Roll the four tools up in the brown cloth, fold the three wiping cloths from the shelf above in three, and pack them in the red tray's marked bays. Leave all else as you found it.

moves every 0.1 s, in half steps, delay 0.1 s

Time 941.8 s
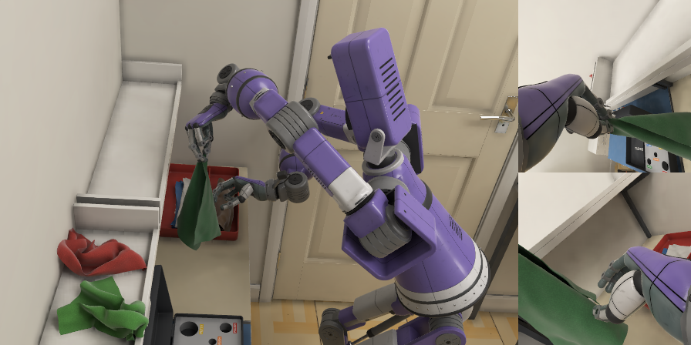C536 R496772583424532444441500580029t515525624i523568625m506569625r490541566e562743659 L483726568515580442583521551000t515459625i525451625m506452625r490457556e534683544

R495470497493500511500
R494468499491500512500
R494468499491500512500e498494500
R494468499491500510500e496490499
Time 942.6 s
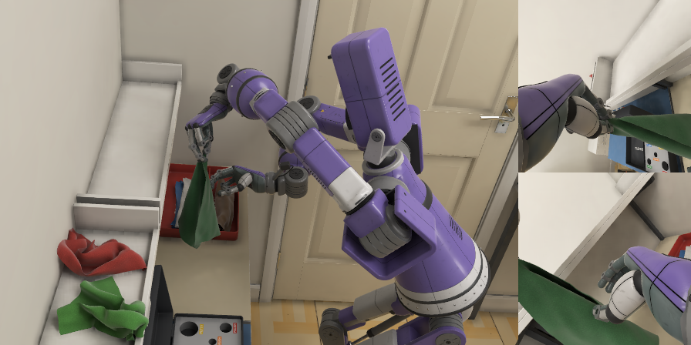C536 R494759581420514441441500580029t515525624i523568625m506569625r490541566e561742659 L483726568515580442583521551000t515459625i525451625m506452625r490457556e534683544

R493468496493500511500
R488468497494500509500
R483466496494500509500
R477464494494502507500e484484492
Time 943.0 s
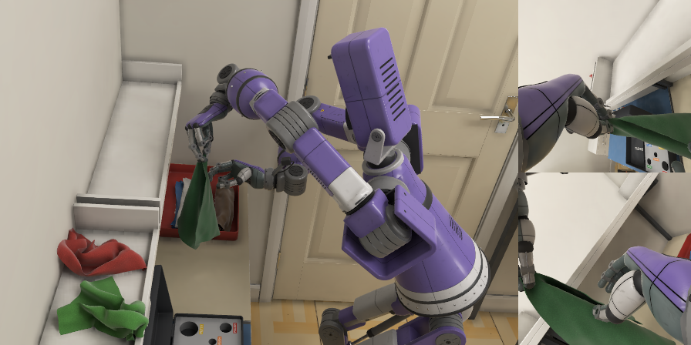C536 R492752581420506441441500580029t515525624i523568625m506569625r490541566e561741659 L483726568515580442583521551000t515459625i525451625m506452625r490457556e534683544

R473466493497502505500
R475468492
R479476495500500502500
R484480496
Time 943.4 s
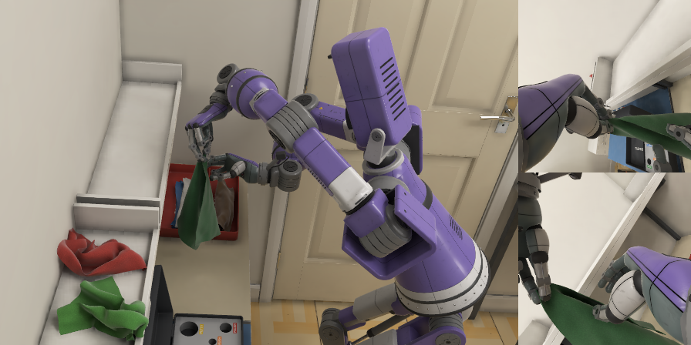C536 R487745579419501441441500581029t515525624i523568625m506569625r490541566e557738657 L483726568515580442583521551000t515459625i525451625m506452625r490457556e534683544

R488486497498500501500
hold
hold
hold
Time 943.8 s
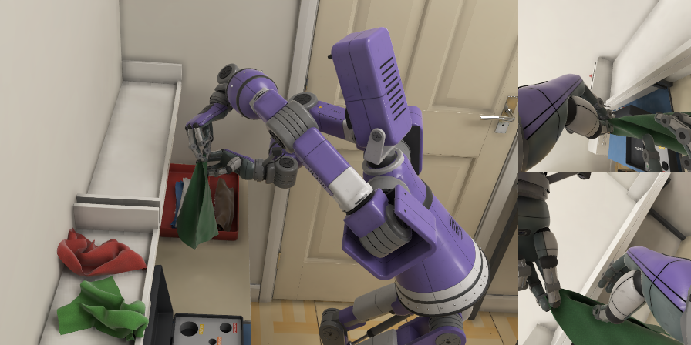C536 R485742579419500441441501581029t515525624i523568625m506569625r490541566e556737656 L483726568515580442583521551000t515459625i525451625m506452625r490457556e534683544

hold
hold
hold
hold
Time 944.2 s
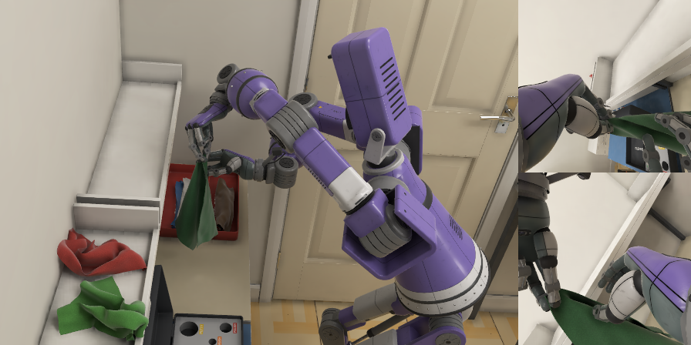C536 R485742579419500441441501581029t515525624i523568625m506569625r490541566e556737656 L483726568515580442583521551000t515459625i525451625m506452625r490457556e534683544

hold
hold
hold
hold
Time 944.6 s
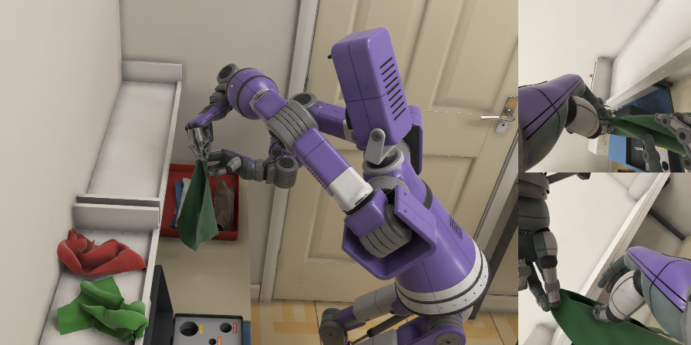C536 R485742579419500441441501581029t515525624i523568625m506569625r490541566e556737656 L483726568515580442583521551000t515459625i525451625m506452625r490457556e534683544

hold
hold
hold
hold
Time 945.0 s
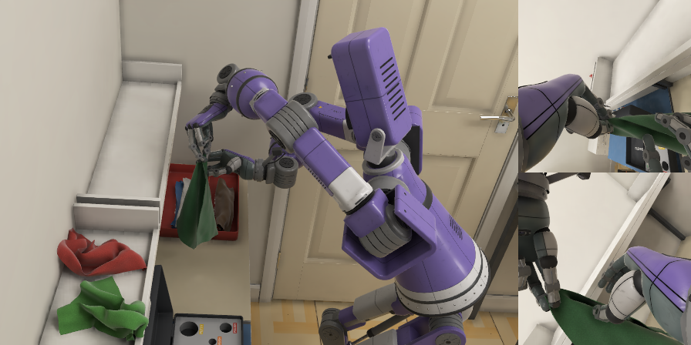C536 R485742579419500441441501581029t515525624i523568625m506569625r490541566e556737656 L483726568515580442583521551000t515459625i525451625m506452625r490457556e534683544

hold
hold
hold
hold
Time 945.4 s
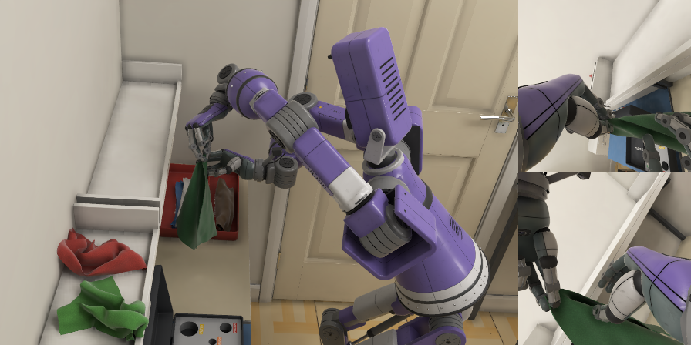C536 R485742579419500441441501581029t515525624i523568625m506569625r490541566e556737656 L483726568515580442583521551000t515459625i525451625m506452625r490457556e534683544

hold
hold
hold
hold
hold
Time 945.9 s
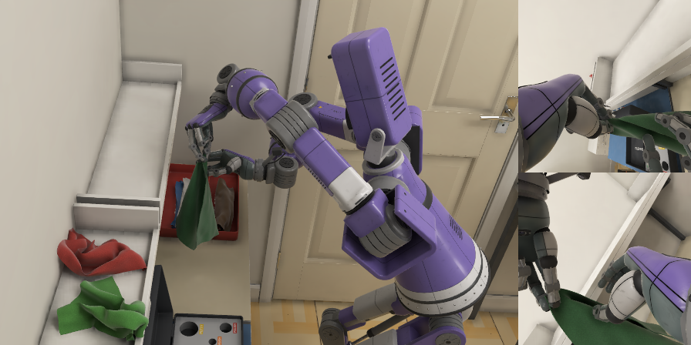C536 R485742579419500441441501581029t515525624i523568625m506569625r490541566e556737656 L483726568515580442583521551000t515459625i525451625m506452625r490457556e534683544

hold
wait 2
R498500500
R494500499
R490502499
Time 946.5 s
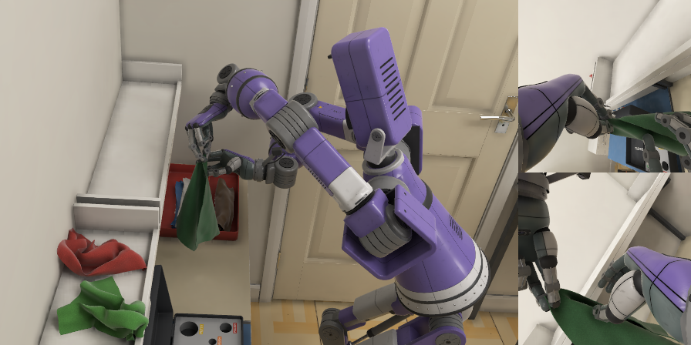C536 R484742579419500441441501581029t515525624i523568625m506569625r490541566e556737656 L483726568515580442583521551000t515459625i525451625m506452625r490457556e534683544

R488502499
R487502501502498500500
R485502500
R485502500
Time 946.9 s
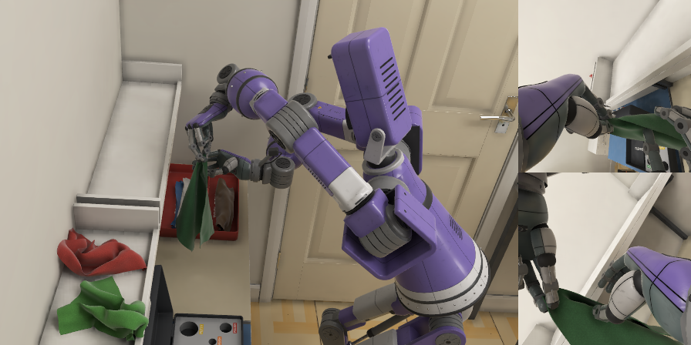C536 R482743579420500441441500580029t515525624i523568625m506569625r490541566e556737656 L483726568515580442583521551000t515459625i525451625m506452625r490457556e534683544

R486502498
R485502500
R487502501
R492502500e495494497
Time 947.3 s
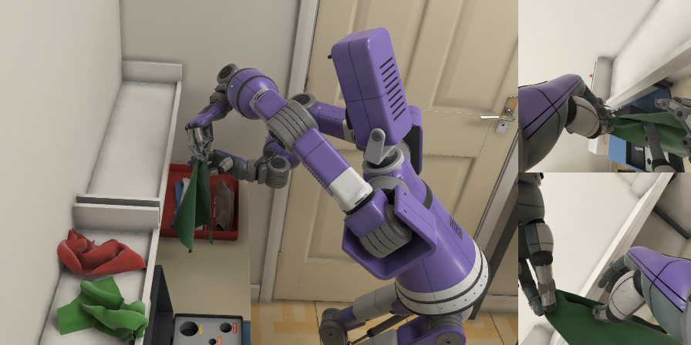C536 R479743579420500441441500580029t515525624i523568625m506569625r490541566e555737655 L483726568515580442583521551000t515459625i525451625m506452625r490457556e534683544

R494502500
hold
hold
hold
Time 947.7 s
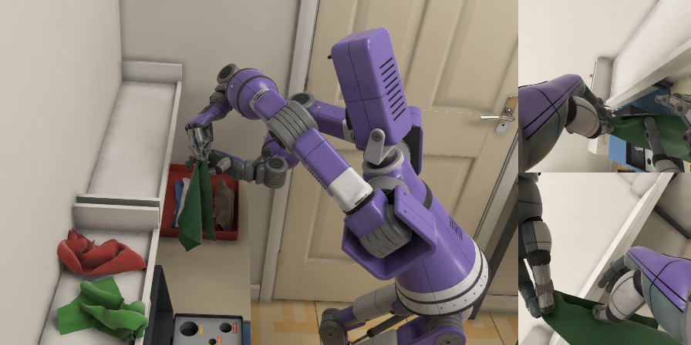C536 R478743579420500441441500580029t515525624i523568625m506569625r490541566e555737655 L483726568515580442583521551000t515459625i525451625m506452625r490457556e534683544

hold
hold
hold
hold
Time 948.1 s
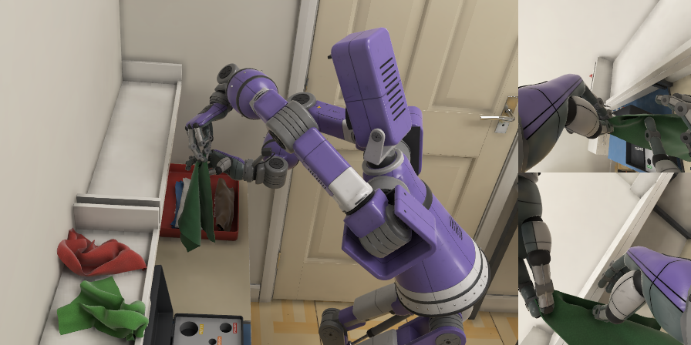C536 R478743579420500441441500580029t515525624i523568625m506569625r490541566e555737655 L483726568515580442583521551000t515459625i525451625m506452625r490457556e534683544

hold
hold
hold
hold
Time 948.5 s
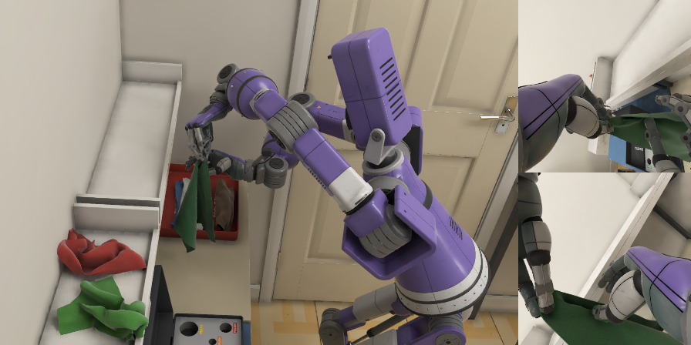C536 R478743579420500441441500580029t515525624i523568625m506569625r490541566e555737655 L483726568515580442583521551000t515459625i525451625m506452625r490457556e534683544

hold
hold
hold
hold
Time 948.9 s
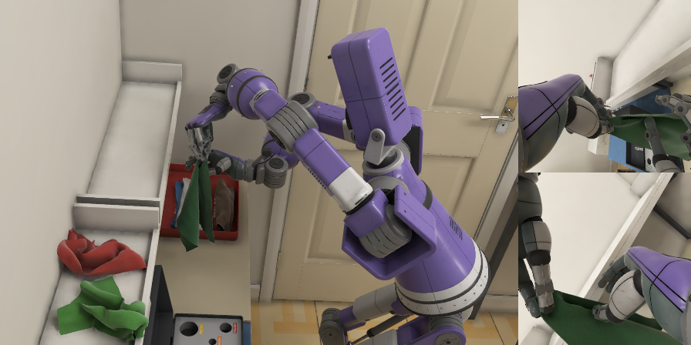C536 R478743579420500441441500580029t515525624i523568625m506569625r490541566e555737655 L483726568515580442583521551000t515459625i525451625m506452625r490457556e534683544

hold
hold
hold
hold
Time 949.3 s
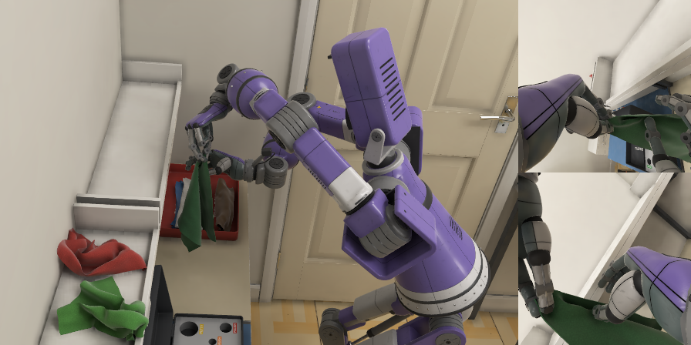C536 R478743579420500441441500580029t515525624i523568625m506569625r490541566e555737655 L483726568515580442583521551000t515459625i525451625m506452625r490457556e534683544

hold
hold
hold
hold
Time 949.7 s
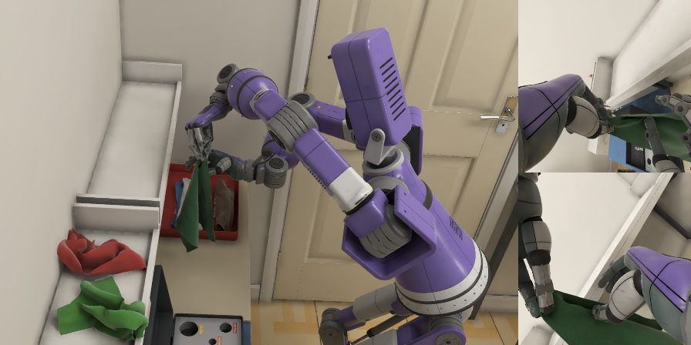C536 R478743579420500441441500580029t515525624i523568625m506569625r490541566e555737655 L483726568515580442583521551000t515459625i525451625m506452625r490457556e534683544

hold
hold
hold
hold
hold
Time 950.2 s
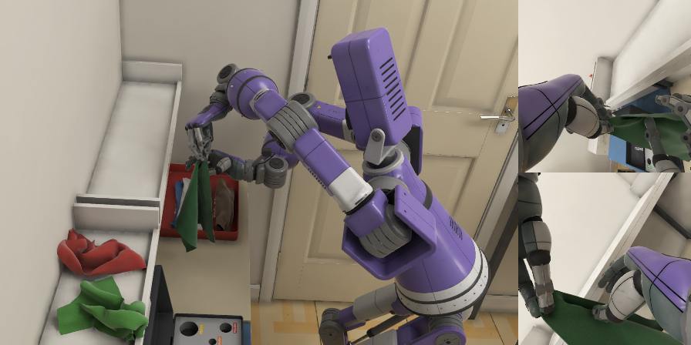C536 R478743579420500441441500580029t515525624i523568625m506569625r490541566e555737655 L483726568515580442583521551000t515459625i525451625m506452625r490457556e534683544

hold
hold
hold
hold
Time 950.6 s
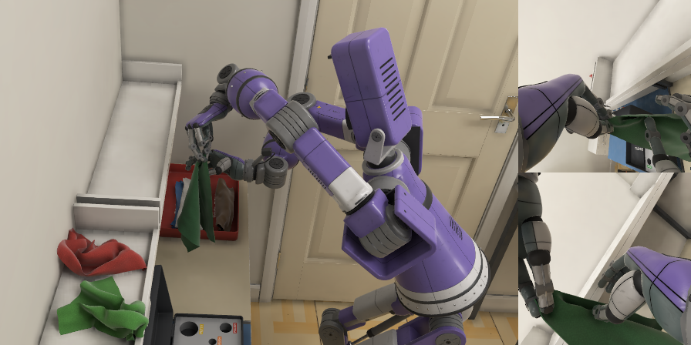C536 R478743579420500441441500580029t515525624i523568625m506569625r490541566e555737655 L483726568515580442583521551000t515459625i525451625m506452625r490457556e534683544

hold
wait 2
R500504500
R500508500500498498500
R500512500502496499500
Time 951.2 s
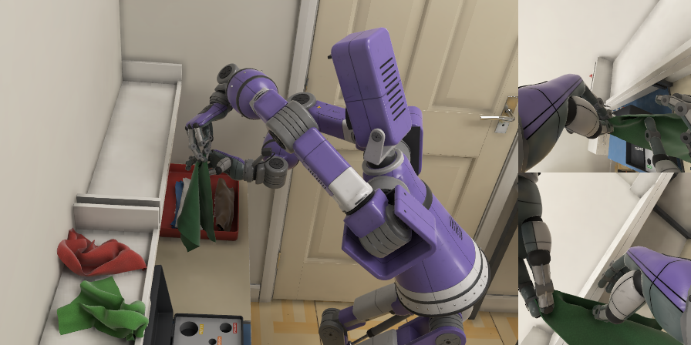C536 R478743579420500441441500580029t515525624i523568625m506569625r490541566e555737655 L483726568515580442583521551000t515459625i525451625m506452625r490457556e534683544

R500516502502494499500
R499520504503492497500
R497522503503492497500
R497520503503492497500
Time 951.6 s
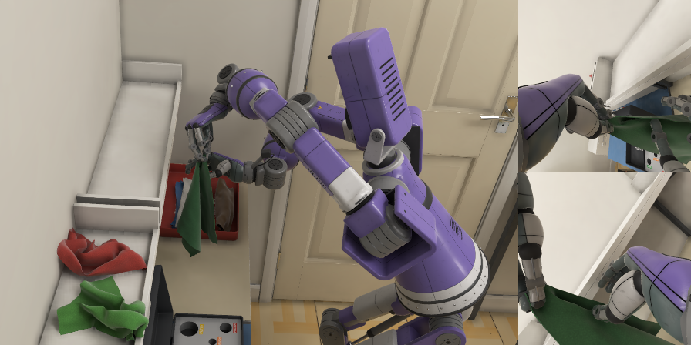C536 R478747579422502437437499578029t515525624i523568625m506569625r490541566e556737656 L483726568515580442583521551000t515459625i525451625m506452625r490457556e534683544

R499522504501492496500
R499522504503492497500
R499522504503492497500
R498522501503492497500
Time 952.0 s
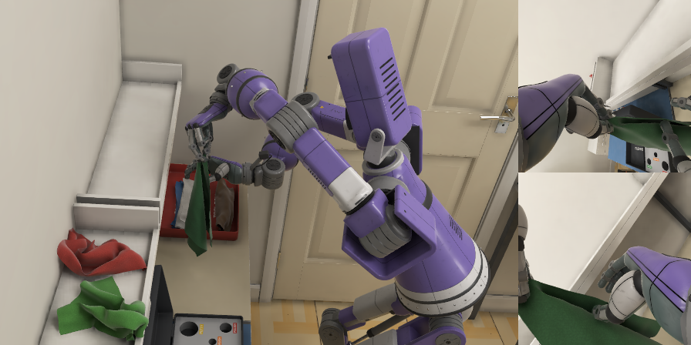C536 R478751579426505433433500574029t515525624i523568625m506569625r490541566e559738658 L483726568515580442583521551000t515459625i525451625m506452625r490457556e534683544

R500522502503494497500
R499522504503494497500e505496505
R499522504503492497500
R497520503503492497500
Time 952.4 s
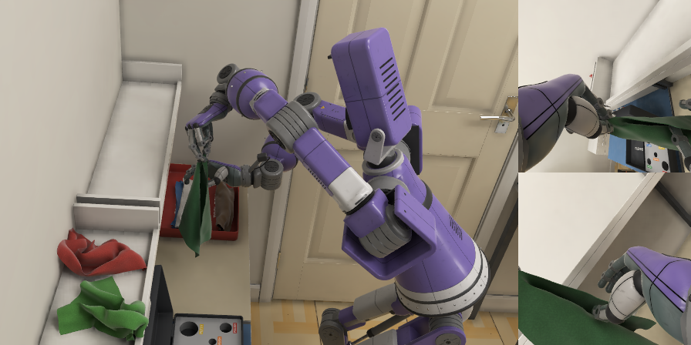C536 R477756580429508430429500571029t515525624i523568625m506569625r490541566e560738659 L483726568515580442583521551000t515459625i525451625m506452625r490457556e534683544

R500520502505492495500
R500522502505492495500
R499522504505494495500
R499522504505494497500
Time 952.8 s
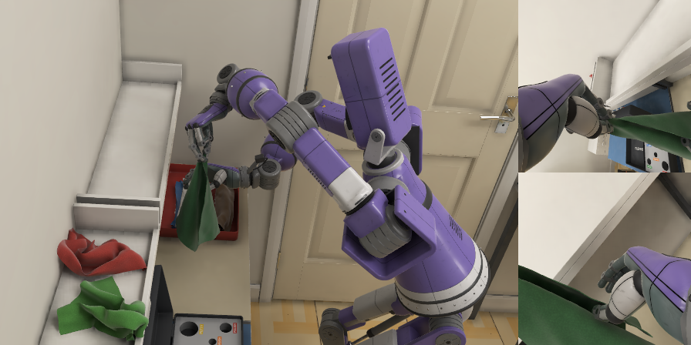C536 R477760580434512426425500567029t515525624i523568625m506569625r490541566e561738660 L483726568515580442583521551000t515459625i525451625m506452625r490457556e534683544

R499520504505492497500
R499520504505492495500
R499520504505494495500
R500520502505494497500
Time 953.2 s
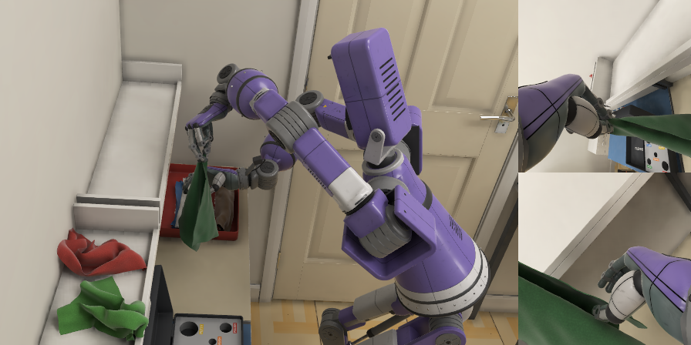C536 R477765581438516423422500563029t515525624i523568625m506569625r490541566e563738661 L483726568515580442583521551000t515459625i525451625m506452625r490457556e534683544

R500520502505492497500
R500520502503492495500
R499520504503494495500
R500518502505496497500
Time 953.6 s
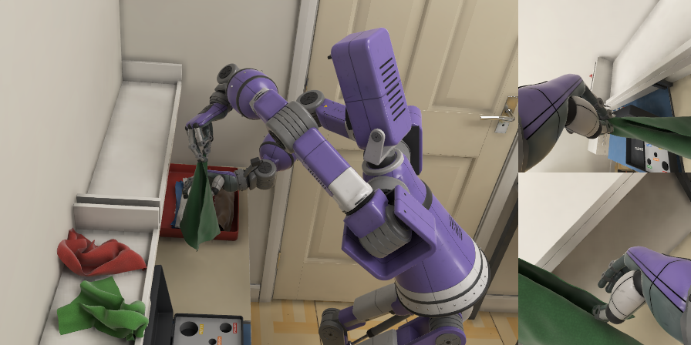C536 R477769581442521421419500559029t515525624i523568625m506569625r490541566e564738662 L483726568515580442583521551000t515459625i525451625m506452625r490457556e534683544

R500514502505496497500
R500510502502496499500
R500508502502496499500
hold
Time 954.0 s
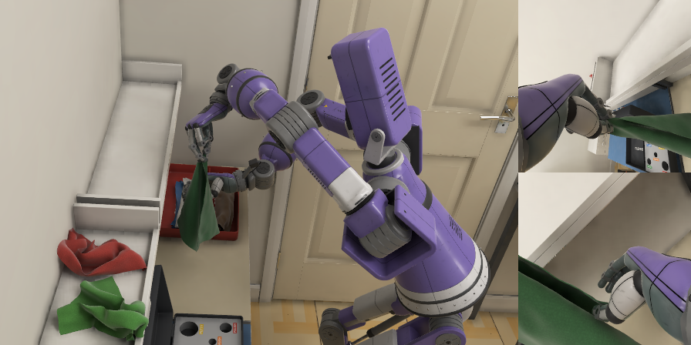C536 R477772581445524420417500556029t515525624i523568625m506569625r490541566e564738662 L483726568515580442583521551000t515459625i525451625m506452625r490457556e534683544

hold
hold
hold
hold
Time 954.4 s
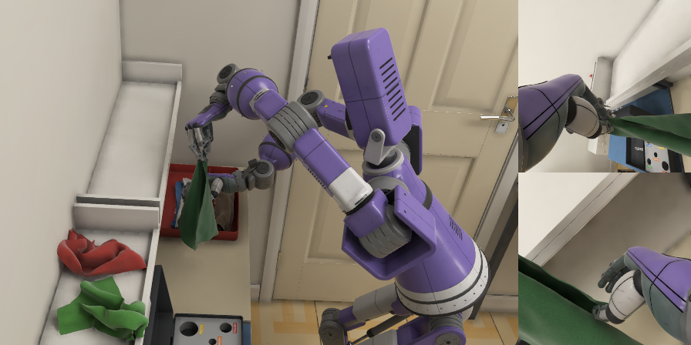C536 R477773581446525419417500556029t515525624i523568625m506569625r490541566e564738662 L483726568515580442583521551000t515459625i525451625m506452625r490457556e534683544

hold
hold
hold
hold
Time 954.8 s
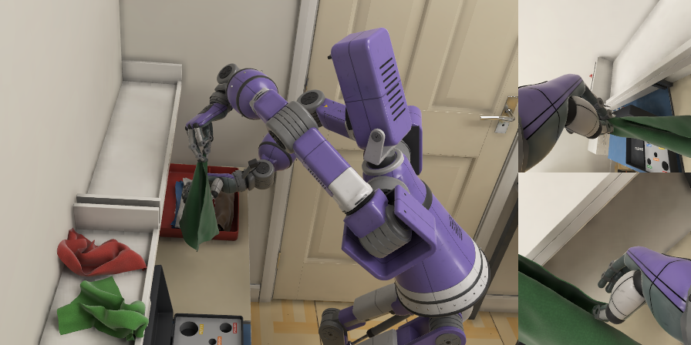C536 R477773581446525419417500556029t515525624i523568625m506569625r490541566e564738662 L483726568515580442583521551000t515459625i525451625m506452625r490457556e534683544

hold
hold
hold
hold
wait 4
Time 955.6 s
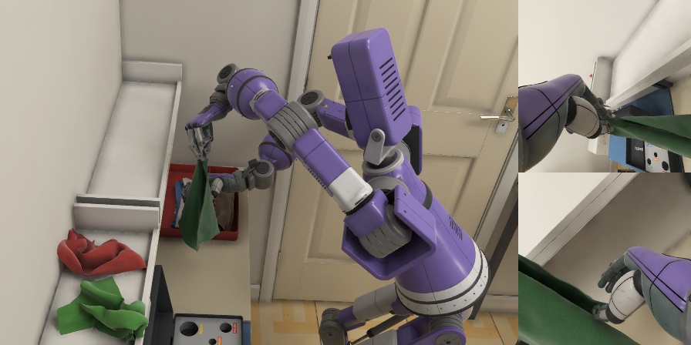C536 R477773581446525419417500556029t515525624i523568625m506569625r490541566e564738662 L483726568515580442583521551000t515459625i525451625m506452625r490457556e534683544

hold
hold
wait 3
R502502500t500502500i500498500m500498500
R503504503t500504500i500496500m500495500
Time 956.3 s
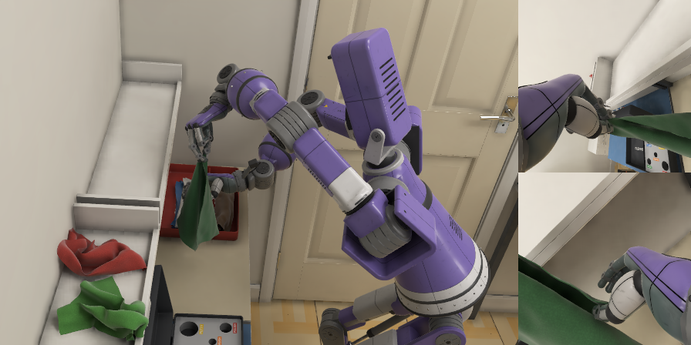C536 R477773581446525419417500556029t515525624i523568625m506568625r490541566e564738662 L483726568515580442583521551000t515459625i525451625m506452625r490457556e534683544

R509506504t500504500
R511506505498500500500t500504500i500496500m500495500
R511506505t500504500i500496500m500495500
R511506507t500504500i500496500m500495500
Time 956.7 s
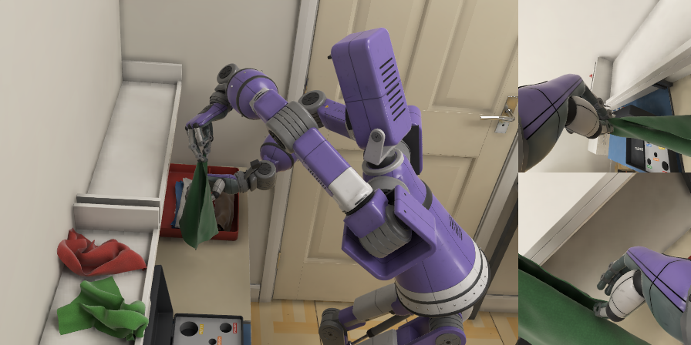C536 R479774582446524419417500556019t515529624i523564625m506563625r490541566e565739663 L483726568515580442583521551000t515459625i525451625m506452625r490457556e534683544

R509504506t500504500i500496500m500495500
R505504503t500504500i500496500m500495500
Rt500504500i500496500m500495500
Rt500504500i500495500m500495500
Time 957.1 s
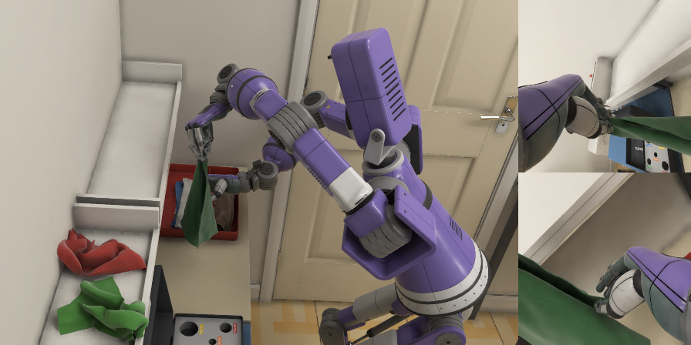C536 R481775583446524419417501556009t515534624i524559625m506557625r490541566e567739664 L483726568515580442583521551000t515459625i525451625m506452625r490457556e534683544

R500500500t500504500i500495500m500495500
Rt500504500i500495500m500495500
Rt500504500i500495500m500495500
Rt500505500i500495500m500495500
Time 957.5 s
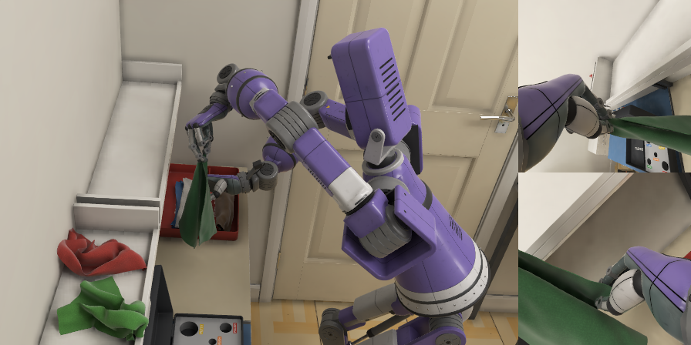C536 R481775583446524419417501556000t515538625i524553626m506551626r490541566e567739664 L483726568515580442583521551000t515459625i525451625m506452625r490457556e534683544

Rt500506500i500494499
Rt500508499
Rt501510497i498495498m499494497
Rt501517494i497492497m498490495r500500497
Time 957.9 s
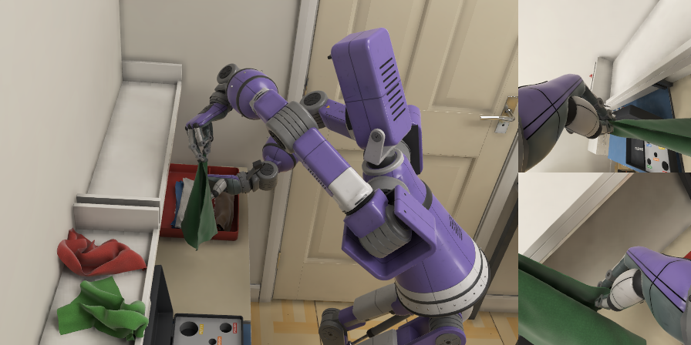C536 R481775583446524419417501556000t515538626i525550626m507551627r490541566e567739664 L483726568515580442583521551000t515459625i525451625m506452625r490457556e534683544

Rt502523491i496490496m498487493
Ri497490496
Rr500500497
hold
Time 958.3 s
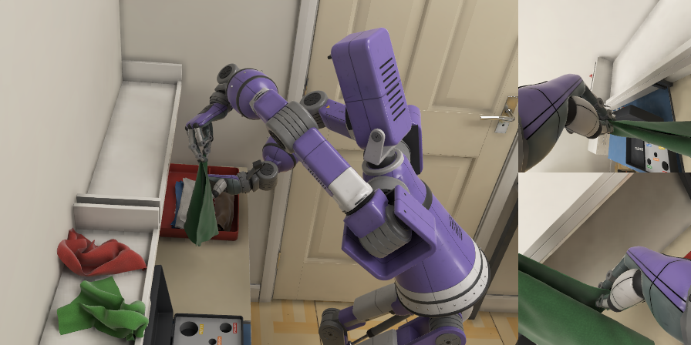C536 R481775583446524419417501556000t514538625i524549625m505550627r490541563e567739664 L483726568515580442583521551000t515459625i525451625m506452625r490457556e534683544

Rr500500497
Rr500501497
hold
Rr500501497
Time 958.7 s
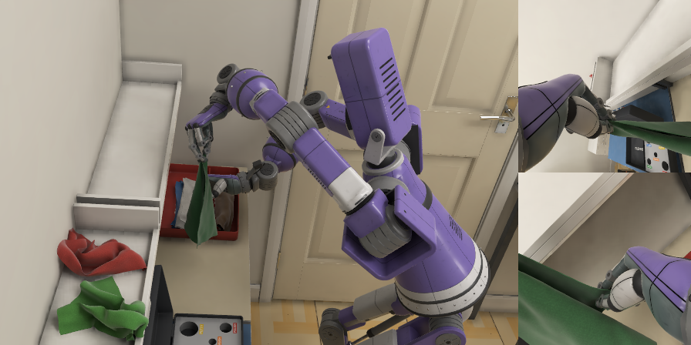C536 R481775583446524419417501556000t514539625i524548625m505550627r490541559e567739664 L483726568515580442583521551000t515459625i525451625m506452625r490457556e534683544

hold
Rr500501498
hold
Rr500501499
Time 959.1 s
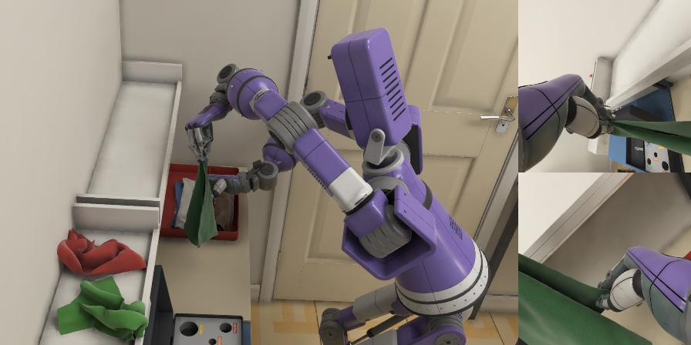C536 R481775583446524419417501556000t514539625i524548625m505550627r490542556e567739664 L483726568515580442583521551000t515459625i525451625m506452625r490457556e534683544

hold
hold
hold
hold
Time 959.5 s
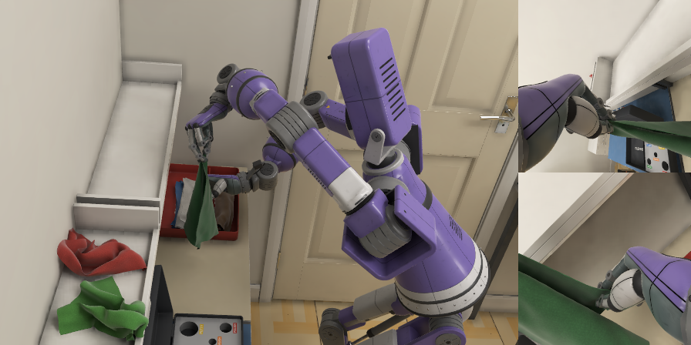C536 R481775583446524419417501556000t514539625i524548625m505550627r490543556e567739664 L483726568515580442583521551000t515459625i525451625m506452625r490457556e534683544

hold
hold
hold
hold
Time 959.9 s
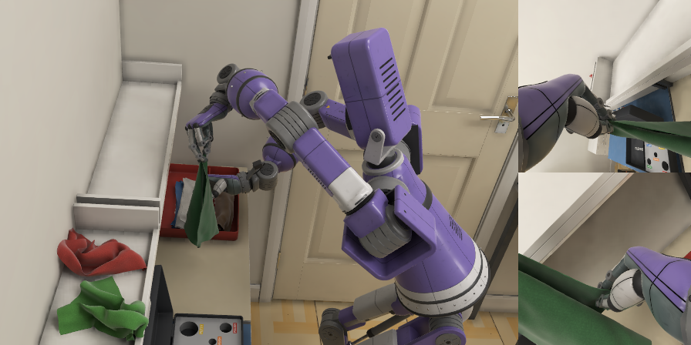C536 R481775583446524419417501556000t514539625i524548625m505550627r490543556e567739664 L483726568515580442583521551000t515459625i525451625m506452625r490457556e534683544

hold
hold
hold
hold
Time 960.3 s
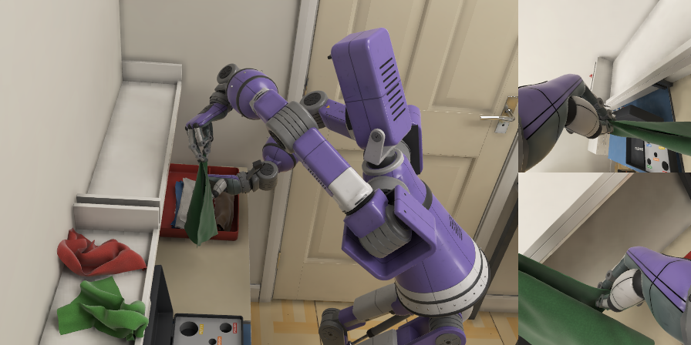C536 R481775583446524419417501556000t514539625i524548625m505550627r490543556e567739664 L483726568515580442583521551000t515459625i525451625m506452625r490457556e534683544

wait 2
R501496504502496500500 L500498502502502500500
R501492511502492499500 L501498504504504501500
R500486516504488499500e513474514 L503498505506508501500e496490484
R498484522506484500500 L504498507508508502500
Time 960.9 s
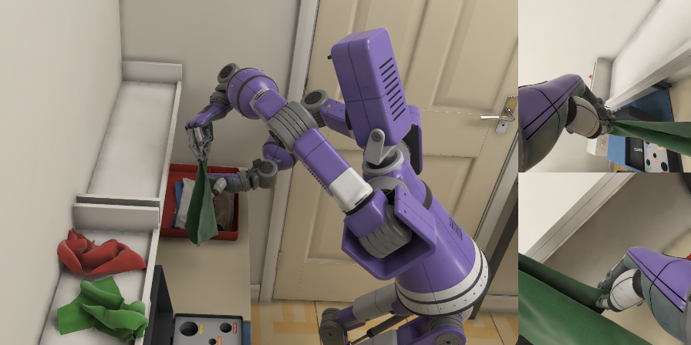C536 R481774584448525418415500553000t514539625i524548625m505550627r490543556e568738665 L483726569514581443584520550000t515459625i525451625m506452625r490457556e534683544

R500480525509482498500 L502496509510510502500e491492477
R499478529509478498500 L501496511509510504500e492494475
R499476527507476498500 L503496511509512504500e491494477
R499478529507478498500 L503496511510512502500e493492478
